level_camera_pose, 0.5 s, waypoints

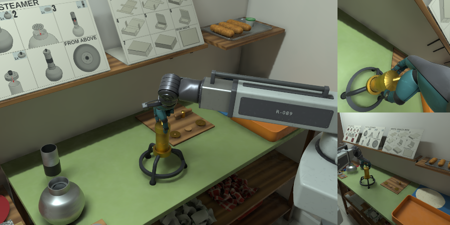R -3 703 1055, 13 99 -4, -30 8 95, 51, tips 16 15 122, 23 82 123, 6 80 122, -8 28 64, -17 31 56. Base. Camera 1709, 1 52 85, 100 -3 0
R499676514513599496470508595051t500500500i500500500m500500500r500500500l500500500 B500500500

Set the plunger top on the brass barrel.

R499676514503599486573507568036t501522495i499488499m500486497r500500499l500500501
